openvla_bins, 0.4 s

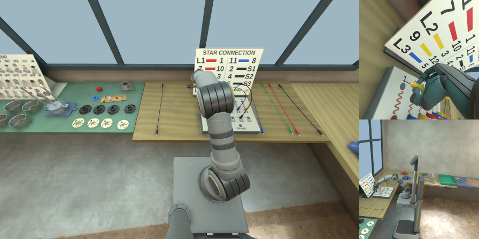R 183 -150 782, 24 72 65, 51 -66 54, 2, tips 15 27 90, 16 46 91, 5 38 53. Base. Head 0 57. Camera 664, 0 -54 -84

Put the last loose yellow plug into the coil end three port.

185 134 133 103 188 126 0 128 128 128 128 128 128 128 128 128 128 128 128 128 128
